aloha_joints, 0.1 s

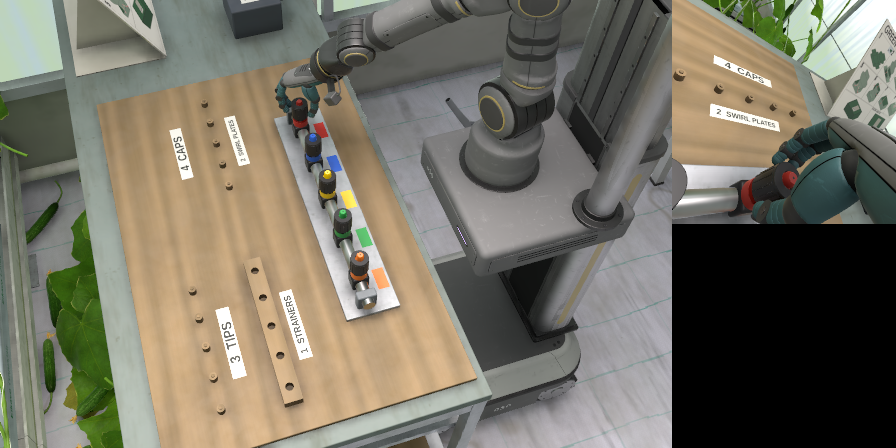R joints 75 -6 47 134 -14 15 27, 394 -185 96, 0 1 -100, 75 -66 0, 35, tips 12 16 105, 21 63 105, 5 63 105. Torso joints 511. Base. Camera 626 767 1135, -17 -54 -82, -95 30 0
[1.317, -0.104, 0.820, 2.331, -0.250, 0.264, 0.468, 0.43, 0.012, 0.016, 0.105, 0.021, 0.063, 0.105, 0.005, 0.063, 0.105, 0.511, 0.000, 0.000, 0.000]

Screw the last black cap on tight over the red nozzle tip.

[0.990, -0.069, 0.399, 2.326, 0.441, 0.264, -0.538, 0.43, 0.013, 0.016, 0.105, 0.020, 0.063, 0.105, 0.005, 0.064, 0.106, 0.511, 0.000, 0.000, 0.000]
